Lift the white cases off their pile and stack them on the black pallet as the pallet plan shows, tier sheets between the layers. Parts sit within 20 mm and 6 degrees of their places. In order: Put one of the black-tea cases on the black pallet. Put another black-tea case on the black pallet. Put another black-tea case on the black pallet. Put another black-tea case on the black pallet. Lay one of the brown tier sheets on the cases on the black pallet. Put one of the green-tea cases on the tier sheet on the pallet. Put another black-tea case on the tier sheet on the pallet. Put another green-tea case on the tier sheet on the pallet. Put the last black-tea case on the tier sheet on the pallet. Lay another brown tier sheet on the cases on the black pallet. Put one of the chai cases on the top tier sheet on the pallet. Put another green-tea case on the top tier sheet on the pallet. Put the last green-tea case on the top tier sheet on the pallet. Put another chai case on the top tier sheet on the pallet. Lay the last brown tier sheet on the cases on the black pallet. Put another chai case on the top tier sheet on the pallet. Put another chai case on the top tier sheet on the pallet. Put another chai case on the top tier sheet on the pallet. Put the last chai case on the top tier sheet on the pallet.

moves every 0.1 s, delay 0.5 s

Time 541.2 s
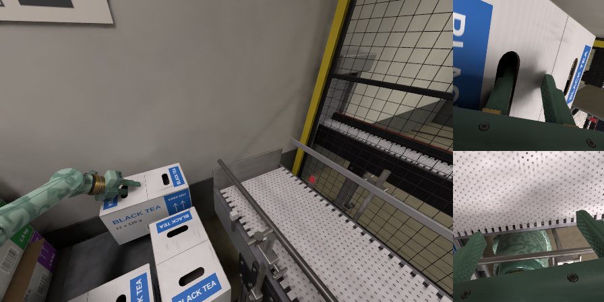C534 R617565216500600500554500416110e594497149 L409634375555565552560425529033e385577276 E517533

hold
hold
hold
L501491498
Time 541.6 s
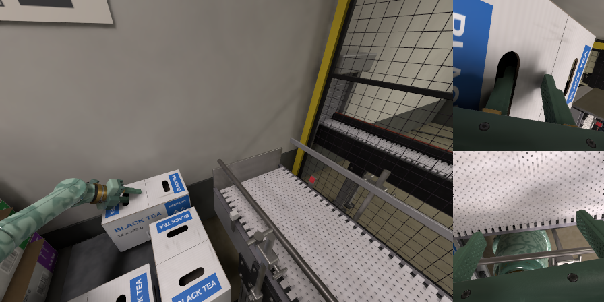C534 R617565216500600500554500416110e594497149 L409641373555565553559425530033e387582276 E517533

L502490499
L502490498
L502491498
hold
hold
